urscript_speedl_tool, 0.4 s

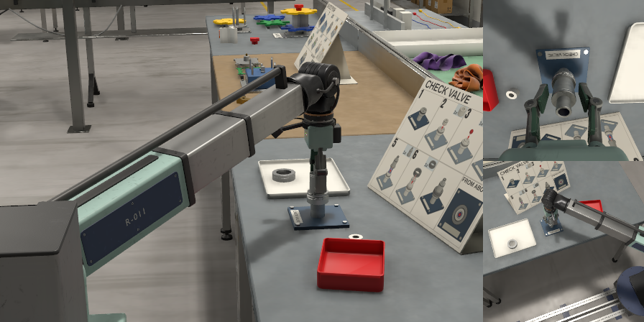R 154 585 1660, 0 100 0, -6 0 100, 54. Base. Camera 673, -1 31 95, 100 2 0

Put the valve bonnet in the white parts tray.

speedl(in_tool([0.000, 0.000, 0.000, 0.00, 0.00, 0.00]), a=5)
rq_move(254)
set_base([0.000, 0.000, 0.000])
